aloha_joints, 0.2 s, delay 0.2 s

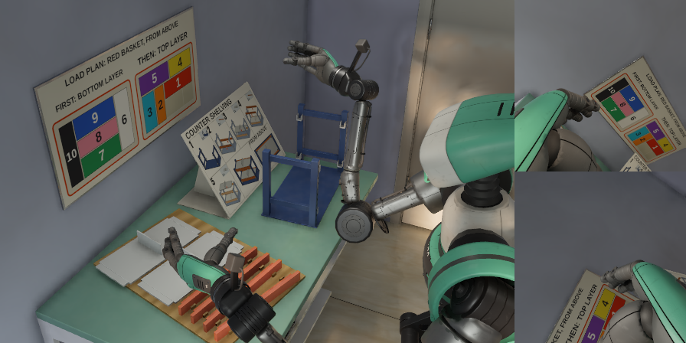R joints 60 -9 18 132 -26 -75 77, 503 -392 1340, 99 5 16, 5 -100 -1, 96, tips 15 -12 123, 21 106 124, 4 106 125, -13 107 122, -28 104 102. L joints 39 24 9 109 76 -64 66, 573 186 1191, 17 -98 5, -98 -17 6, 96, tips 15 12 123, 21 -106 124, 4 -106 125, -13 -107 122, -28 -104 102. Torso joints 229. Base. Camera 270 1007 1886, 19 -82 -54, -98 -22 -2
[0.679, 0.419, 0.162, 1.900, 1.326, -1.110, 1.145, 1.00, 0.015, 0.012, 0.123, 0.021, -0.106, 0.124, 0.004, -0.106, 0.125, -0.013, -0.107, 0.122, -0.028, -0.104, 0.102, 1.039, -0.164, 0.318, 2.307, -0.458, -1.304, 1.352, 1.00, 0.015, -0.012, 0.123, 0.021, 0.106, 0.124, 0.004, 0.106, 0.125, -0.013, 0.107, 0.122, -0.028, 0.104, 0.102, 0.229, 0.000, 0.000, 0.000]

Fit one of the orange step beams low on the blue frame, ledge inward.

[0.679, 0.419, 0.162, 1.909, 1.324, -1.111, 1.151, 1.00, 0.015, 0.012, 0.123, 0.021, -0.106, 0.124, 0.004, -0.106, 0.125, -0.013, -0.107, 0.122, -0.028, -0.104, 0.102, 1.041, -0.162, 0.322, 2.312, -0.454, -1.309, 1.350, 1.00, 0.015, -0.012, 0.123, 0.021, 0.106, 0.124, 0.004, 0.106, 0.125, -0.013, 0.107, 0.122, -0.028, 0.104, 0.102, 0.229, 0.052, 0.061, 0.093]
